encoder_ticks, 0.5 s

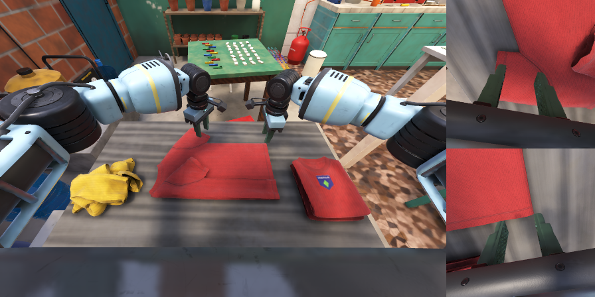R joints 112 28 -90 77 85 -86 -42, 596 -170 75, 0 0 -100, 100 1 0, 37. L joints 116 12 -97 61 92 -83 -72, 620 83 80, 0 1 -100, -85 52 1, 40. Torso joints 390. Base. Head 0 52. Camera 196 0 506, 61 0 -79, 0 -100 0
3319,2368,1030,2925,3014,1068,1575,37,3373,2187,942,2747,3096,1105,1228,40,390,0,0,2048,2049,2641

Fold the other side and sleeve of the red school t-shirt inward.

3287,2368,1023,2927,2991,1095,1578,34,3338,2157,948,2595,3084,1124,1109,34,390,0,0,2048,2048,2641
